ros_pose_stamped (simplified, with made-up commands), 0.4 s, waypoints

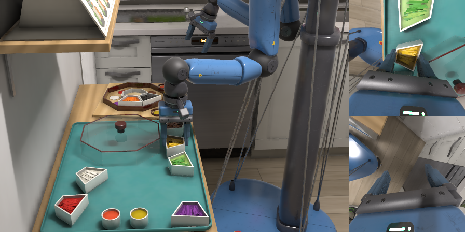R 359 -275 916, 35 -8 -93, 81 -48 34, 94. L 277 413 825, 0 0 -100, 95 32 0, 56. Base. Camera -9 1533 1479, 22 -87 -44, -97 -25 0
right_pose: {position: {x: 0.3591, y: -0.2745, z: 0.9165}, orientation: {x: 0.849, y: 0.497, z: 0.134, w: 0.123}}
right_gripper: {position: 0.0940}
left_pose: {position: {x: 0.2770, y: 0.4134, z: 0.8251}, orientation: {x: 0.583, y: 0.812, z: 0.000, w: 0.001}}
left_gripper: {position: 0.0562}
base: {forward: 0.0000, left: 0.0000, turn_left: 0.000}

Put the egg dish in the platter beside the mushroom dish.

left_pose: {position: {x: 0.2977, y: 0.3570, z: 0.8812}, orientation: {x: 0.547, y: 0.837, z: 0.002, w: 0.001}}
left_gripper: {position: 0.0482}
